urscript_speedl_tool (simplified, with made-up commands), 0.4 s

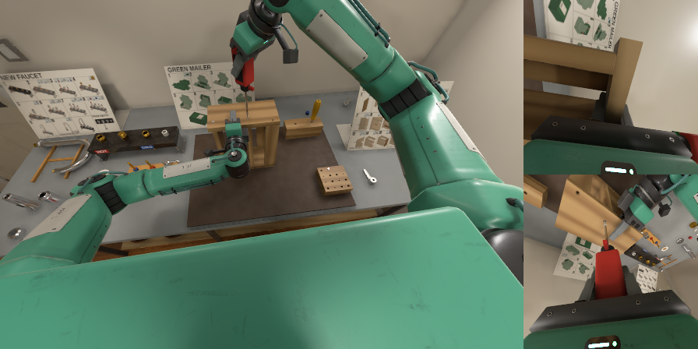R -53 248 489, -43 85 32, -59 1 -81, 42. L -102 425 506, -14 0 99, 0 -100 0, 18. Base. Head -9 58. Camera 702, 0 85 52, 100 0 0

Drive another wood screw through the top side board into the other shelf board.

right: speedl(in_tool([0.000, 0.000, 0.000, 0.00, 0.00, 0.00]), a=5)
right: rq_move(181)
left: speedl(in_tool([0.000, 0.000, 0.000, 0.00, 0.00, 0.00]), a=5)
left: rq_move(255)
set_base([0.000, 0.000, 0.000])
set_head([0.00, 0.00])
